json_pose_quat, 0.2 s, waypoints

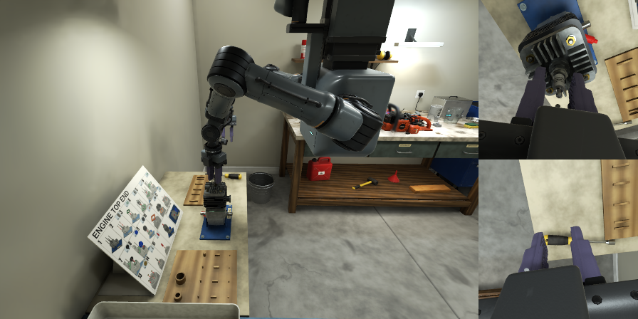R 405 -314 291, -2 27 -96, 100 3 -1, 30. L 439 2 249, 0 0 -100, 82 -58 0, 30. Base. Camera 326 835 772, 1 -89 -46, -100 -2 0
{"right": {"position": [0.405, -0.314, 0.291], "rotation": [0.101, -0.689, -0.712, -0.089], "gripper": 0.030}, "left": {"position": [0.439, 0.002, 0.249], "rotation": [0.001, 0.888, 0.459, 0.000], "gripper": 0.030}, "base": [0.000, 0.000, 0.000]}

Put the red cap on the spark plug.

{"right": {"position": [0.419, -0.288, 0.265], "rotation": [0.118, -0.659, -0.738, -0.082], "gripper": 0.032}, "left": {"position": [0.439, 0.005, 0.279], "rotation": [0.002, 0.848, 0.529, -0.003]}}
